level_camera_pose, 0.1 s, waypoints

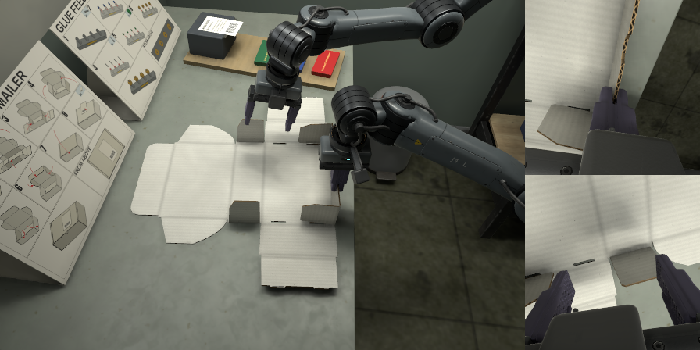R 11 689 716, -20 98 1, -98 -20 3, 85. L 157 723 559, -1 100 0, 100 1 -3, 2. Base. Camera 791, 0 78 63, 100 0 0
R503672429480598501402480503085 L539681390499600500600501497002 B500500500

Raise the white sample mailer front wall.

R493679437463593502407463503085 L539681390499600500600501496000
